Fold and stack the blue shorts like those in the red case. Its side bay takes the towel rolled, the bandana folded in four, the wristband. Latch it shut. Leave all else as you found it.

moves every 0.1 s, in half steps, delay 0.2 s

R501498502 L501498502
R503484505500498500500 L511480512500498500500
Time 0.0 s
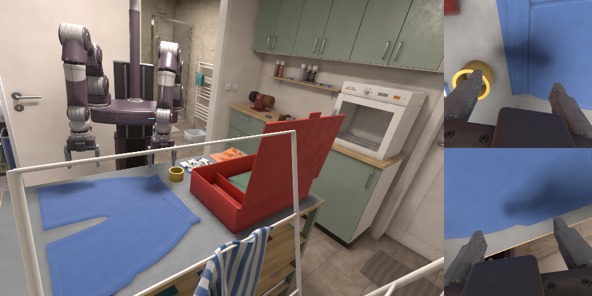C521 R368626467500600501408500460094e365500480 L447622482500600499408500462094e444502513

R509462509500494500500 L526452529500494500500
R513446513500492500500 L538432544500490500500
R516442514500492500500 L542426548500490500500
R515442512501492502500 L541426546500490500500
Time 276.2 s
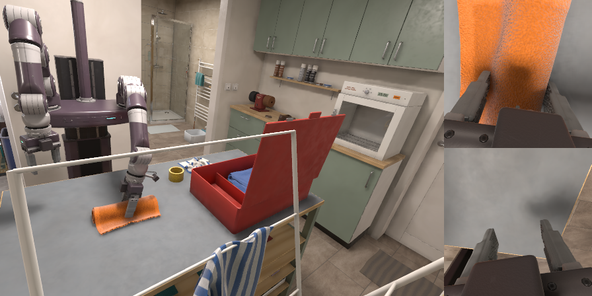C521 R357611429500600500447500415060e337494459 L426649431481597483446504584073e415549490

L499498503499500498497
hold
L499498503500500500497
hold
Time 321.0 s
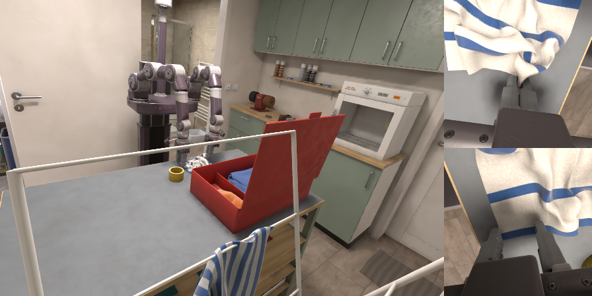C521 R459650547500600500562500421046e441526560 L499642564492599494438500578005e489523597

R496504502499500498500
R498508501
hold
R498500501500500500495
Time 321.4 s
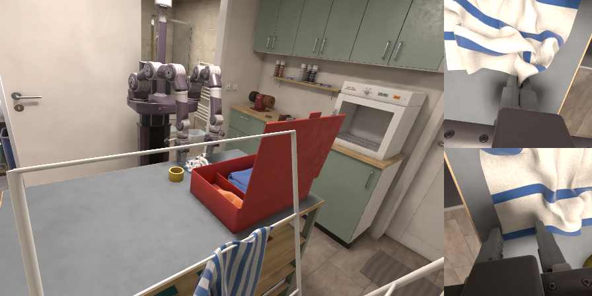C521 R459651548501600498562498421046e441526561 L499642564492599494438500578005e489523597

R500498500
R502498499498500501495
R503498496
R503500496499500498496
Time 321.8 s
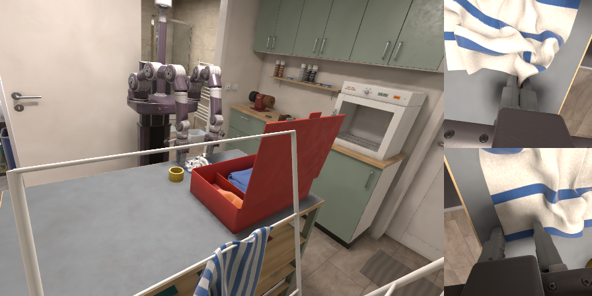C521 R459651548502600498562498421041e441527560 L499642564492599494438500578005e489523597

R501500497
R501498497499500498495
R503498496
R503498496497500499495
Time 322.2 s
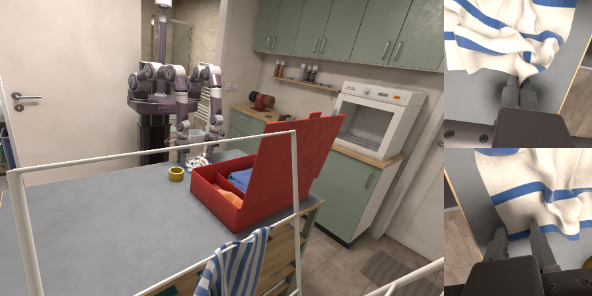C521 R460651547502600498562497421032e441527560 L499642564492599494438500578005e489523597

R501500497
R502498499497500499495
R503498496496500497500
R503498496498500496496
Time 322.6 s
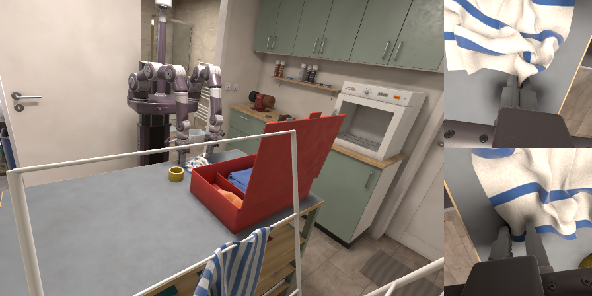C521 R461651546502600496562496421022e441527560 L499642564492599494438500578005e489523597

R503498496498500496500
R501500497496500497500
hold
hold
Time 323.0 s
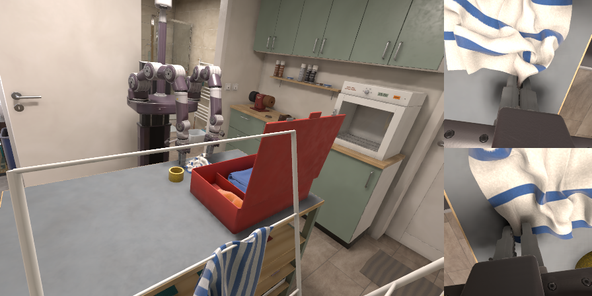C521 R461651545504600495561493421013e441527560 L499642564492599494438500578005e489523597

hold
R500500500499500498493
R502500499499500498493
R501500497499500498495
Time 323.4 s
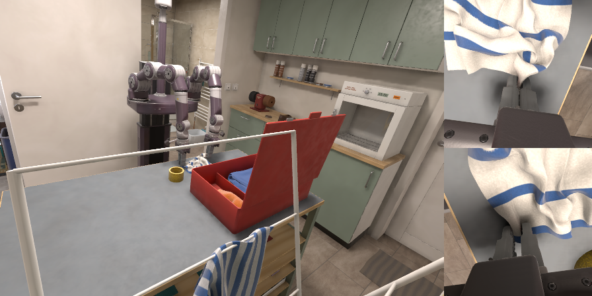C521 R461651545505600494561492421013e441527561 L499642564492599494438500578005e489523597

hold
hold
hold
hold
hold
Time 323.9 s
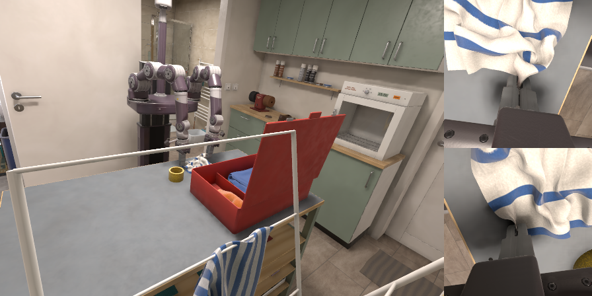C521 R462651544506600493561491421002e441527560 L499642564492599494438500578005e489523597

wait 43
R500498500
R502498499
hold
R499498498
R499490498502500504500
R500480500504500504500
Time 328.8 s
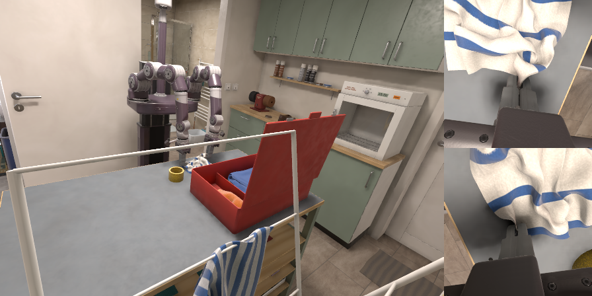C521 R462651544506600493561491421002e441527560 L499642564492599494438500578005e489523597

R500474500504500504500
R498474501505500506500
R498474501507500505500
R498476501506500504500
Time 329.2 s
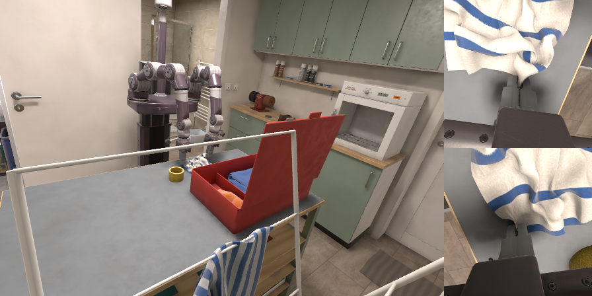C521 R462648544503600496561495421002e441525560 L499642564492599494438500578005e489523597

R498484501
hold
hold
hold
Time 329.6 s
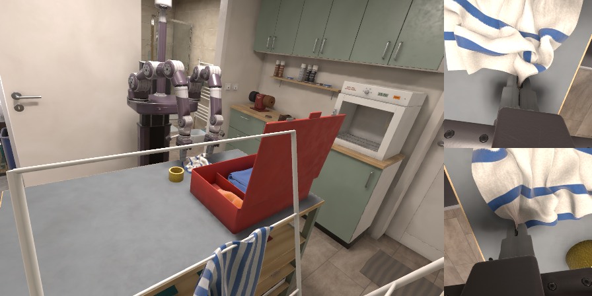C521 R462644543500600500562500421002e439522560 L499642564492599494438500578005e489523597

R499486498 L498486501
R500472496 L500472500
R501464493 L500462500501500497500
R503464492 L500460500
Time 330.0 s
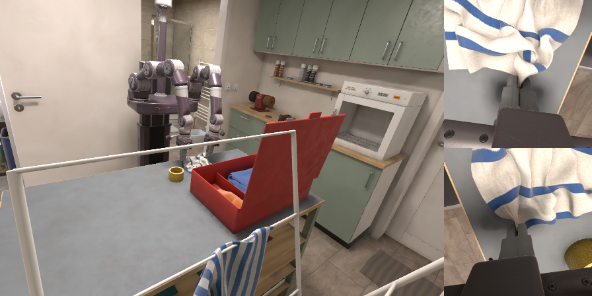C521 R462642543500600500562500421002e439521560 L499641564492599494438500578005e488523597

R502460490501500502500 L500458500
R502456490 L502456499502500499500
R503452492 L503452501
R501452493 L501448502501500497500
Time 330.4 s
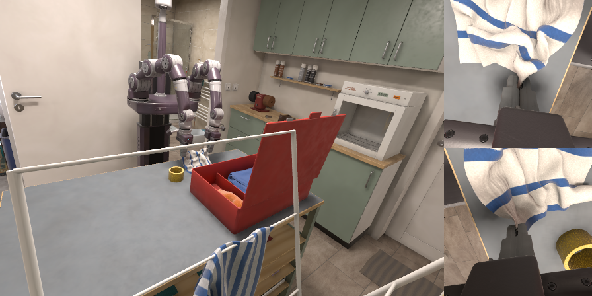C521 R463634541500600500562500421002e437515561 L499632564493600494438500578005e487516599

R501450493 L501446502503500496500
R502448495499500498500 L501446502
R502446495 L501446502501500497500
R502448495 L501444502501500497500
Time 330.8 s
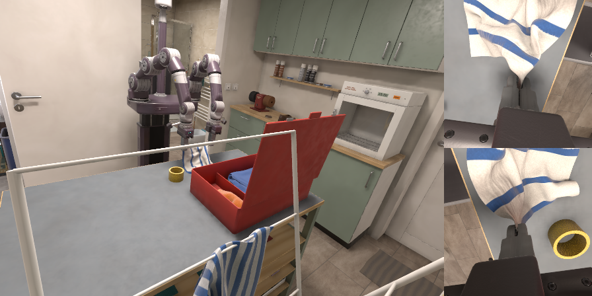C521 R463623539500600500562500421002e433508562 L500621564495600495438500578005e485508602

R502446495497500499500 L502442504501500497500
R502446495 L504444503501500497500
R502446495 L504446503500500496500
R502448495499500498500 L504446503
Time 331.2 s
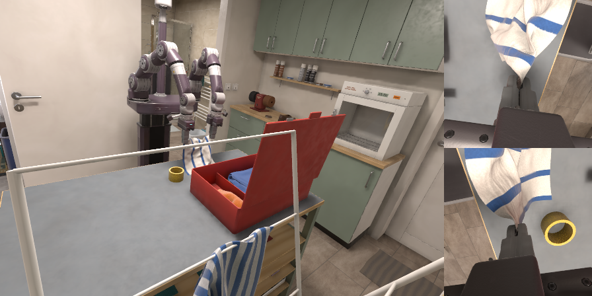C521 R464612538501600498562498421002e429501565 L500609564497600496438502578005e482500607

R501450497 L502448504501500497500
R501452497497500499500 L502450504501500497500
R501454497 L503452505500500496500
R500458500 L504454504
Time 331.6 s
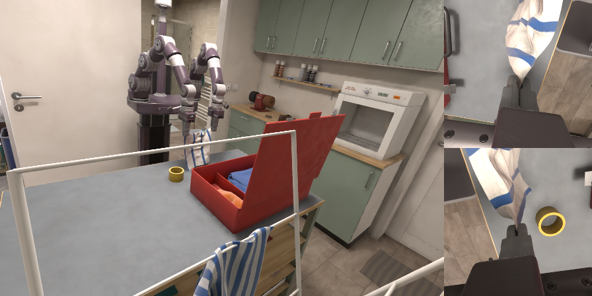C521 R465601536502600498562497421002e425495568 L501598564499600496438503578005e479494612

R500462500499500498500 L504458503501500497500
R500462500 L504462503
R500466500 L502464504501500497500
R498472501 L502470504
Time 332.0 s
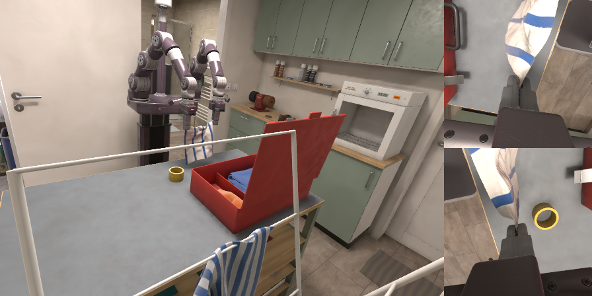C521 R465593536503600496561495421002e422491571 L502589565502600496438505578005e477489616

R498482501 L499482503
hold
hold
hold
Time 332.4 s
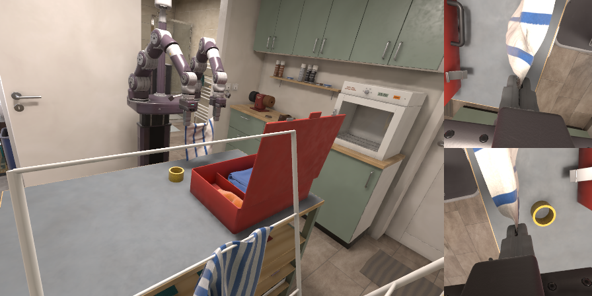C521 R465588536503600496561495421002e420489572 L503584565503600496438505578005e476487619

L499498503
hold
hold
L499498503
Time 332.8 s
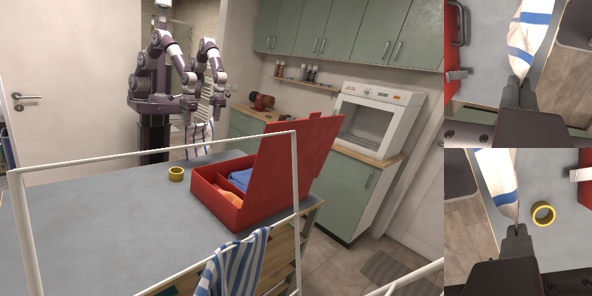C521 R465588536503600496561496421002e420489572 L503584565503600496438505578005e476487619

hold
L499498503
hold
hold
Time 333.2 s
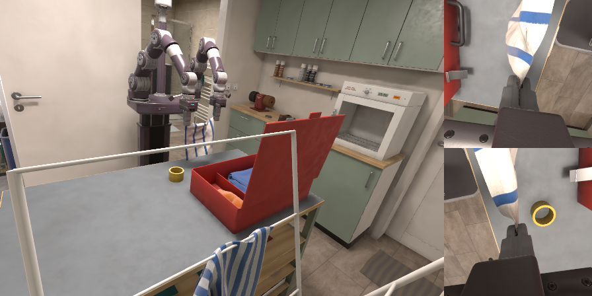C521 R465588536503600496561496421002e420489572 L503584565503600496438505578005e476487619

hold
hold
hold
hold
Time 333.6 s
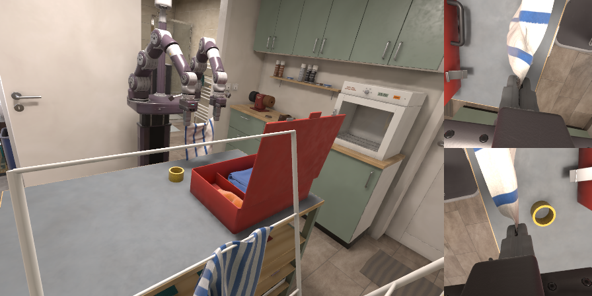C521 R465588536503600496561496421002e420489572 L503584565503600496438505578005e476487619

hold
hold
hold
hold
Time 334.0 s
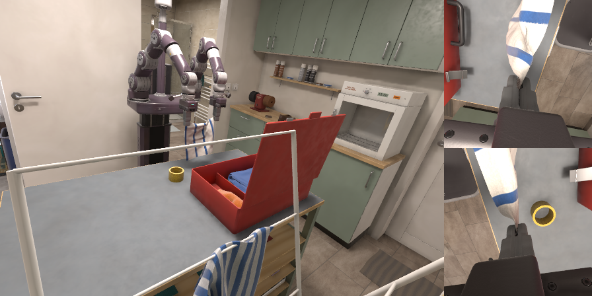C521 R465588536503600496561496421002e420489572 L503584565503600496438505578005e476487619

hold
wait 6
B500498500
B502491500
B504482500
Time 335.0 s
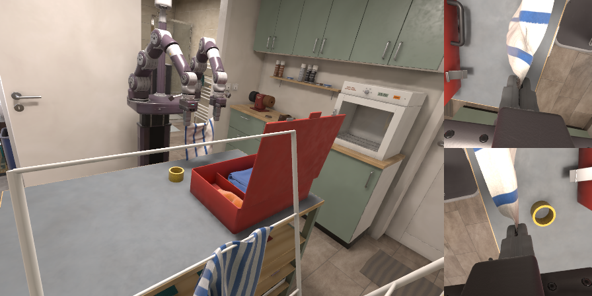C521 R465588536503600496561496421002e420489572 L503584565503600496438505578005e476487619

R494500496499500498500 B505473500
B507465500
L492498497 B509457500
B510450501
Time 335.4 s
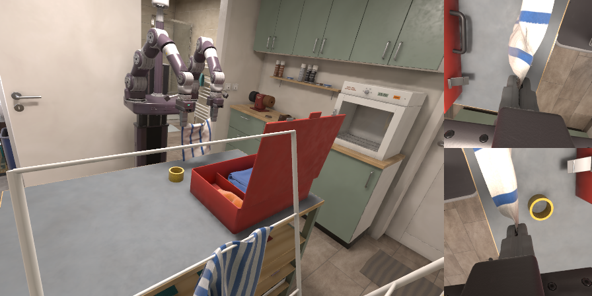C521 R460588529503600496561495421002e415489567 L498584559502600496438505578005e471487614

B511444501
B512439500
B513435500
B513433500
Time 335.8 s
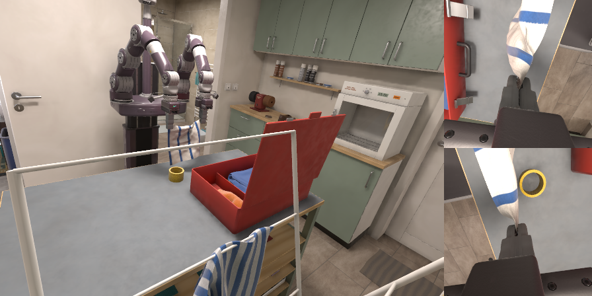C521 R445588512503600496562495421002e401488551 L483584542503600496438505578005e458487598

B514431500
B514430500
B514431501
B513433501
